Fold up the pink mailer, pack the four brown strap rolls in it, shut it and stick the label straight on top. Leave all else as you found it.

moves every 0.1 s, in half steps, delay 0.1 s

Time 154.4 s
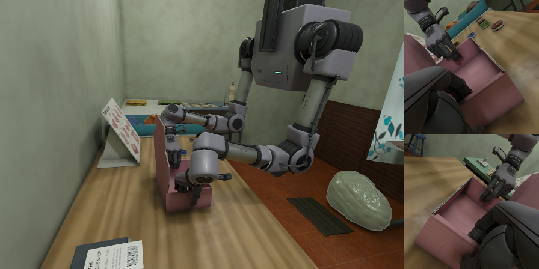C518 R474603462504599487534486407008t513529625i521553623m505553622r488543556l472541551e539560505 L494604405494599510536511407038t515478623i523425625m505425625r489460563l473461555e576562410

R499456503500502500500t501495500i501509501m500508501r500499503l500499502 L503452501t500511500i501490500m500490500r500500507
R500426509500504500500t501493500i501514501m500513502r500498506l501498505 L505414496502498499500t500511500i501490500m500490500r500501501l500500501
R497424532502514499500t501492500i501515502m500515503r500498508l501497505 L523404478504490500500i501494500r500500496
R499444560504522498500t501492500i501514501m500515502l500498506 L547416463507484501500t500504500r500500495
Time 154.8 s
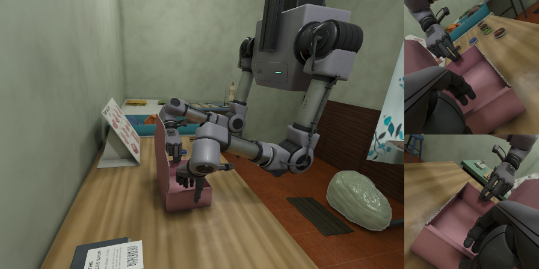C518 R474594463504599487532486406020t514525625i522561624m505561623r488541558l472539553e539560505 L496594405496599510537511408064t515493624i524412625m505413625r489460572l473462559e575562409

R501468577506528499500t501491500i501513501m500513501r500500504 L566432452509478505500
R497484583506532499500t500490500i501512500m500513500r500500503l500500503 L574440446511474506500
R494494576506530499500t500489500i501512500m500512500 L569448450514476507500r500500499
R491496570504528500500t500488500i501512500m500512500 L557450456512478507500
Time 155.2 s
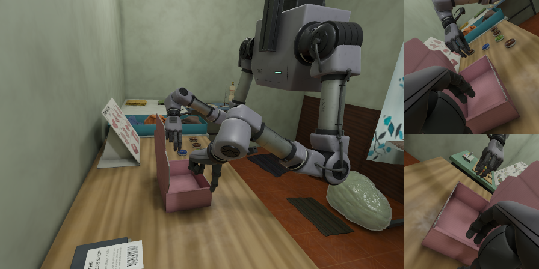C518 R474585478502599490514490402048t515515625i523578626m505578625r489540565l473538559e541561523 L507579396491599514550517415071t515496624i524410625m505410625r489460567l473462559e595559386

R487496566504526500500t500492500 L538444462513478509500
R483498572504528500500 L510430473517478512500
R477500579506532499500 L479418483520476515500
R474502585507534501500 L447418500521480517500
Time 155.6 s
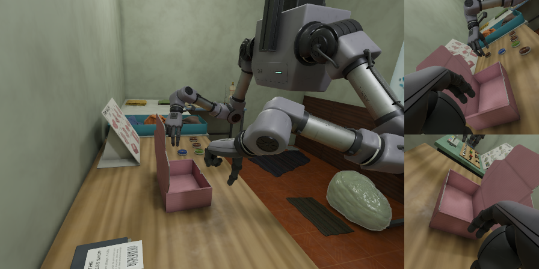C518 R471584493501600493494493400071t515504625i524590626m505590625r489540566l473538559e543556546 L515566388482596521561528426071t515497624i524410625m505410625r489460566l473462559e617533352

R473502588507534501500 L430422511520482519500
R472500586507532501500 L423426514518484520500
R475500574506528499500 L422428512517484518500
R486502542503516501500 L422428512517486517500
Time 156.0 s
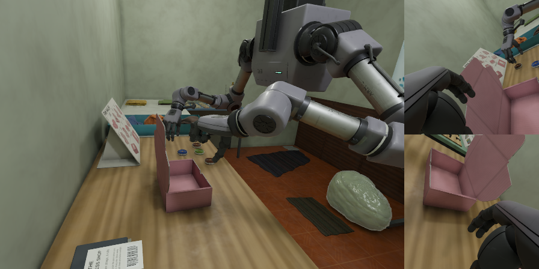C518 R465584511500600499469499405071t515503625i524590626m505590625r489540566l473538559e543544569 L501549390466589531566545440071t515497624i524410625m505410625r489460566l473462559e611532349

R495502513 L431436513514488516500
L461464507509492509500
R501500497500500500500
hold
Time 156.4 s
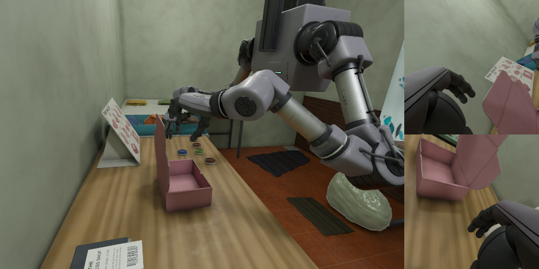C518 R463584516500600500463500407071t515503625i524590626m505590625r489540566l473538559e543539575 L487536392455582536565557451071t515497624i524410625m505410625r489460566l473462559e597546360

hold
L500500500
hold
R498500501
R496500500
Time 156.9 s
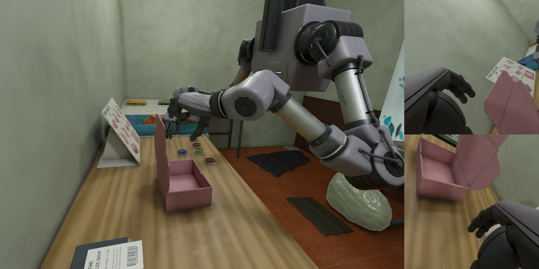C518 R464584516500600500463500407071t515503625i524590626m505590625r489540566l473538559e543539575 L488536392455582536565558451071t515497624i524410625m505410625r489460566l473462559e597546360

hold
hold
hold
B498500501
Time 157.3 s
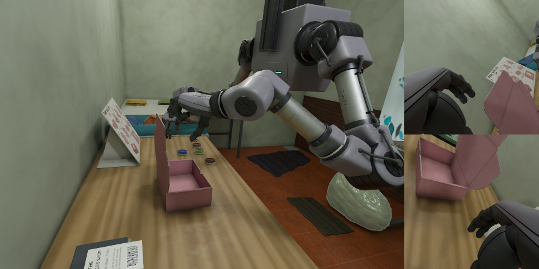C518 R463584516500600500463500407071t515503625i524590626m505590625r489540566l473538559e543539574 L488536392455582536565558451071t515497624i524410625m505410625r489460566l473462559e597546360

B491501504
B479503510
B465505517
B454506523
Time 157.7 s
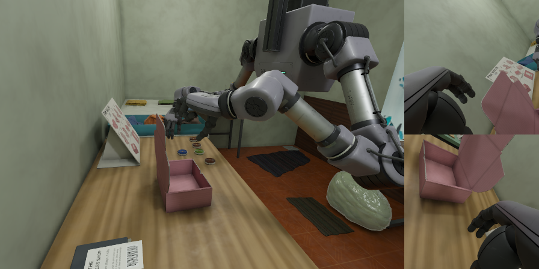C518 R469584514500600500465500406071t515503625i524590626m505590625r489540566l473538559e548539575 L497536391454582535566558452071t515497624i524410625m505410625r489460566l473462559e608546362

B445506528
B439506531
B436507532
B438507531
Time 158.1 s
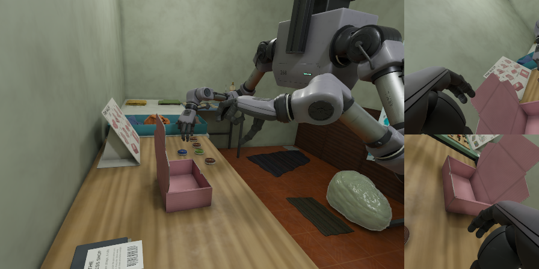C518 R491584510500600500473500404071t515503625i524590626m505590625r489540566l473538559e563539577 L529536389451582531570558458071t515497624i524410625m505410625r489460566l473462559e641546370

B441507529
R501500502 B448506526
B457505522
B469504516
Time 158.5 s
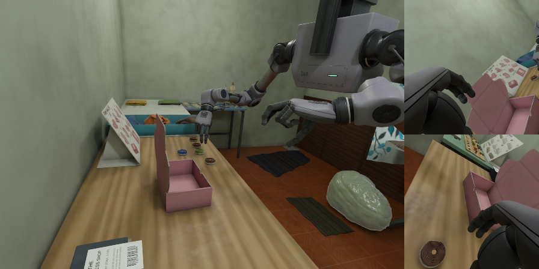C518 R508584507500600500480500402071t515503625i524590626m505590625r489540566l473538559e574539579 L555536390449582527573558464071t515497624i524410625m505410625r489460566l473462559e666546377

B483502508
hold
hold
hold
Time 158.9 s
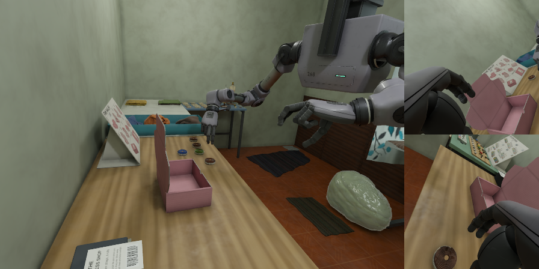C518 R514584507500600500483500402071t515503625i524590626m505590625r489540566l473538559e579539581 L563536391448582526574558465071t515497624i524410625m505410625r489460566l473462559e677546382

hold
hold
hold
R499532494
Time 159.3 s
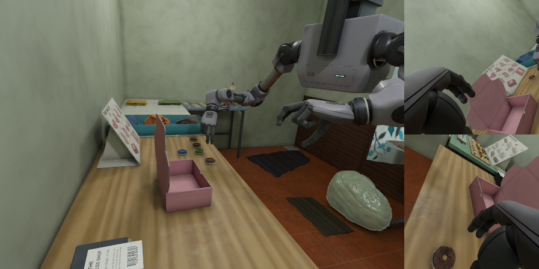C518 R513584507500600500483500402071t515503625i524590626m505590625r489540566l473538559e579539580 L563536390448582526574558465071t515497624i524410625m505410625r489460566l473462559e677546382

R501562488
R505576482
R503576483
R500570487
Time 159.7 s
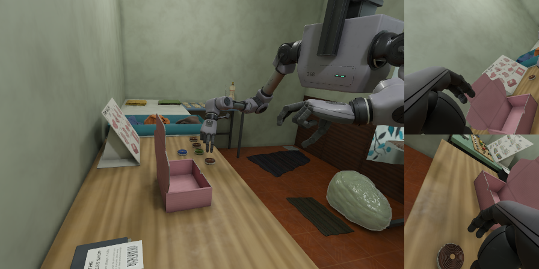C518 R514597504500600499483499402071t515503625i524590626m505590625r489540566l473538559e584547571 L563536390449582526574558465071t515497624i524410625m505410625r489460566l473462559e677546382

R502566490
R500556496
R499548498
R500528500
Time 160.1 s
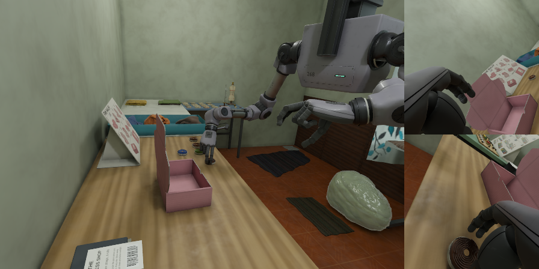C518 R514610502500600500483500402071t515503625i524590626m505590625r489540566l473538559e588553561 L563536390449582526574558465071t515497624i524410625m505410625r489460566l473462559e677546382

hold
hold
hold
hold
hold
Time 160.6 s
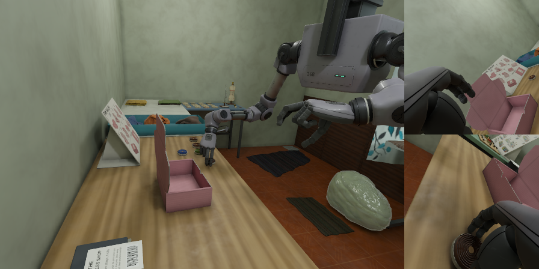C518 R514612503500600500482500402071t515503625i524590626m505590625r489540566l473538559e588554560 L563536390449582526574558465071t515497624i524410625m505410625r489460566l473462559e677546382

hold
R498498501
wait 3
Rt500502500i500498500m500497500
Rt500504500i500496500m500495500
Rm500495500
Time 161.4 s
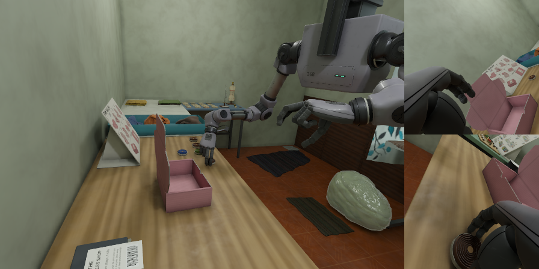C518 R514612503500600500482500402070t515504625i524589626m505589625r489540566l473538559e588554560 L563536390449582526574558465071t515497624i524410625m505410625r489460566l473462559e677546382

Rt500504500i500496500m500495500
Rt500503500i500496500m500495500
Rt500504500i500496500m500495500
Ri500496500m500495500
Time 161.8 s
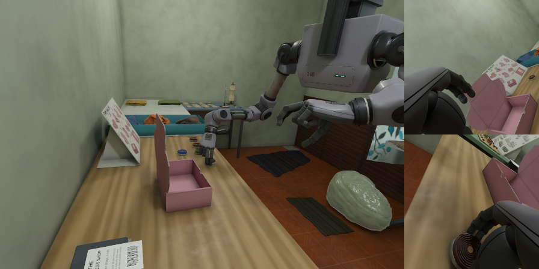C518 R514612503500600500482500402059t515509625i524584626m505582625r489540566l473538559e588554560 L563536390449582526574558465071t515497624i524410625m505410625r489460566l473462559e677546382

Rt500504500i500495500m500495500
Rt500504500i500495500m500495500
Rt500504500i500495500m500495500
Rt500499500i500495500m500501500
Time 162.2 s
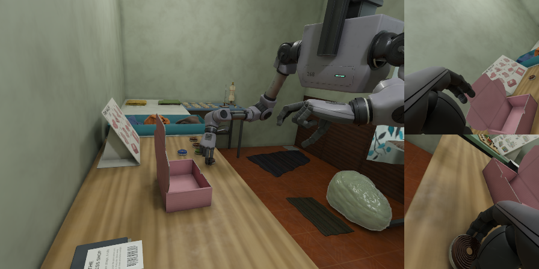C518 R514612503500600500482500402051t515511625i523579626m505577626r489540566l473538559e588554560 L563536390449582526574558465071t515497624i524410625m505410625r489460566l473462559e677546382

Rt501507499i500497499m500497499r500500499
Rt501517498i500494499m500493498r500500497l500500498
Rt502524496i499491498m500489497
R500476500r500500497l500500497
R500434500t501523496i499488498m500488497r500500497
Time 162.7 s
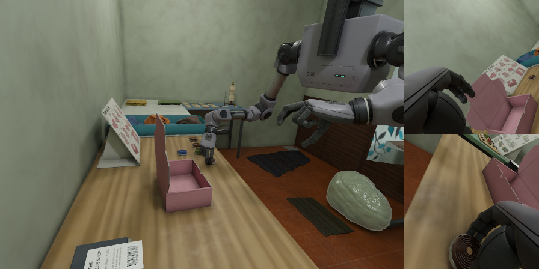C518 R514612503500600500482500402049t515513624i523578625m505577625r489540564l473538558e588554560 L563536390449582526574558465071t515497624i524410625m505410625r489460566l473462559e677546382

R497406493l500500498
R491402480r500500497l500500498
R483416455
R473446429t502522496r500501497l500500498
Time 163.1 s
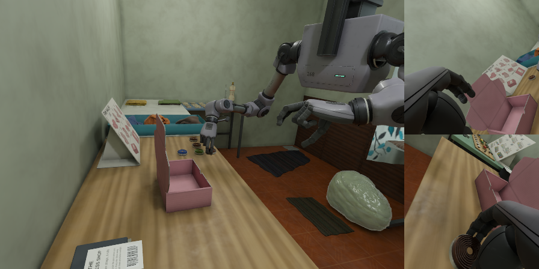C518 R513595501500600500483500402048t514513624i523578625m505577625r489540561l473538555e585551565 L563536390449582526574558465071t515497624i524410625m505410625r489460566l473462559e677546382

R467472407
R465490402r500501498l500501498
R464496400502500499500
R464498400t503522496r500501498l500501498
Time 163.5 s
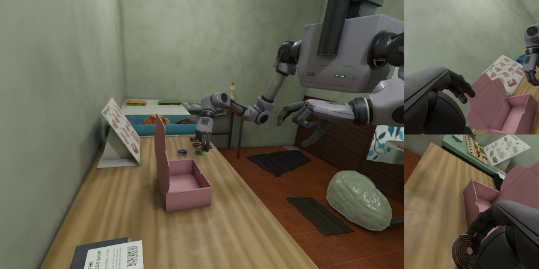C518 R507588483500600499482499402048t514513624i523578625m505577625r488541558l473538553e579558541 L563536390448582526574558465071t515497624i524410625m505410625r489460566l473462559e677546382

R466498399
R464498400
R463496398m500488497r500501500l500501499
R464496400
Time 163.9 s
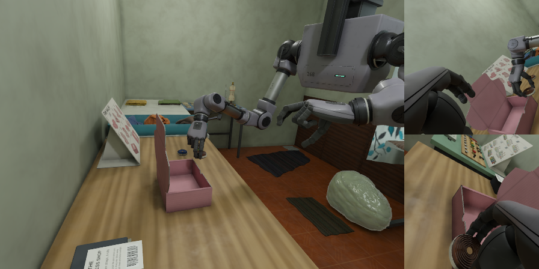C518 R499587462501600500483500402048t515513624i523578625m505576625r488542556l473539551e573556514 L563536390448582526574558465071t515497624i524410625m505410625r489460566l473462559e677546382

R464498400
R464498400
R463498398
R465498402
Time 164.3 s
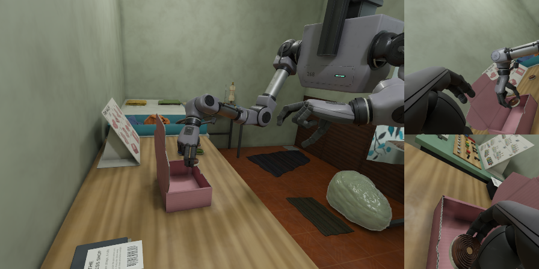C518 R491587441501600500483501402048t515513624i523578625m505576625r488543556l472540551e566548495 L563536390448582526574558465071t515497624i524410625m505410625r489460566l473462559e677546382

R471498425
R486498465
hold
hold
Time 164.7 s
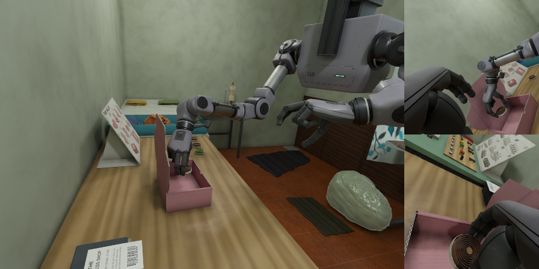C518 R486586425500600501483501402048t515513624i523578625m505576625r488543556l472540551e559538484 L563536390448582526574558465071t515497624i524410625m505410625r489460566l473462559e677546382

hold
hold
hold
R498502501
